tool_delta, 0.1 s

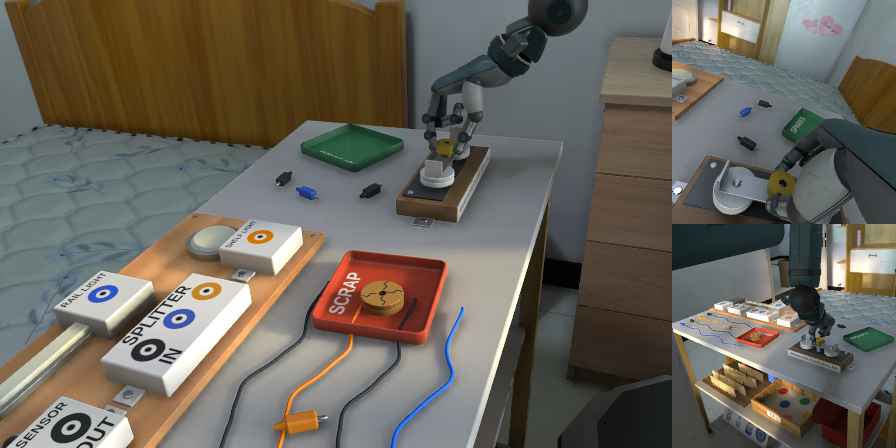R 136 373 867, -24 93 -29, -76 0 65, 11, tips 10 30 124, 18 67 125, 7 45 63. Camera 447, -4 50 87, 100 8 0

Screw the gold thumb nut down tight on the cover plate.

R497501499500500501489t518540479i505461480m500499501
